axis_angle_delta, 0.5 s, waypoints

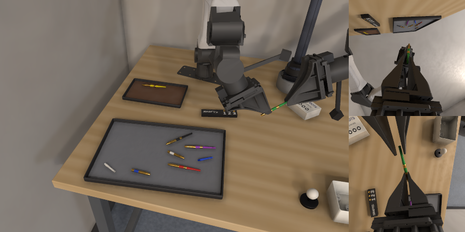R 324 -34 922, 0 54 -84, 83 46 30, 6. L 289 13 940, 51 -81 -30, 85 42 30, 15. Camera 958 11 1398, -69 -33 -64, -43 90 0

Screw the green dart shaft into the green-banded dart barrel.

right position: 0.0 0.0 0.0; rotation: 0.93 0.01 -0.36 0.2; gripper: 0.1
left position: 0.1 -0.3 0.5; rotation: -0.55 0.67 0.50 57.2; gripper: 1.5
